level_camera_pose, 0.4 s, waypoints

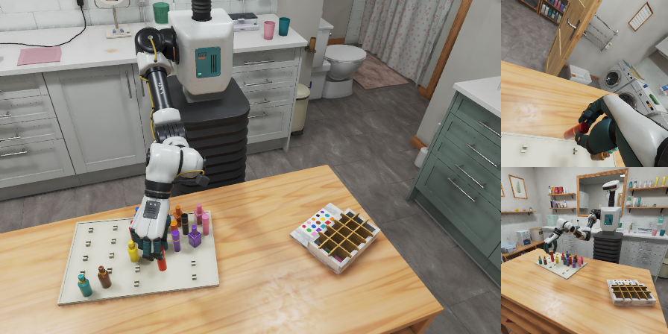R -179 743 554, -1 100 -3, -18 -3 -98, 16, tips 15 32 125, 22 63 126, 4 63 125, -10 40 66, -22 39 59. Base. Camera 923, 4 64 76, 100 -6 0
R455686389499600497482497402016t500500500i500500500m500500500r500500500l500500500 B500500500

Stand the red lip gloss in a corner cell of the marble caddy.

R461686389500600496485496401002t501506499i500495499r500500499l501500499
